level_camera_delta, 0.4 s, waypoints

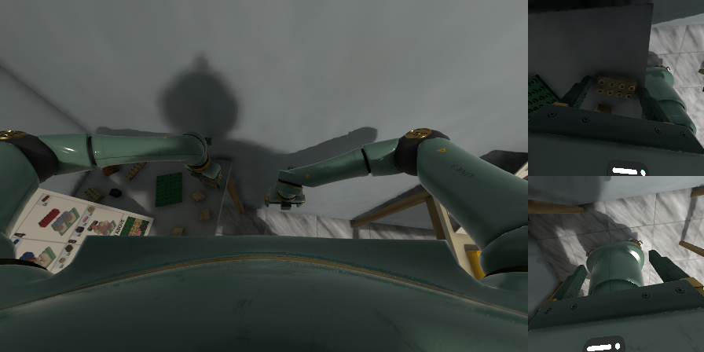R 74 668 205, 0 100 0, 100 0 -1, 110. L -202 609 283, 0 100 0, 92 0 -40, 84. Base. Head 1 64. Camera 1392, 0 90 44, 100 0 0

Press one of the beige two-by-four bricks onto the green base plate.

R500500500 L500504500500500500500 B500500500
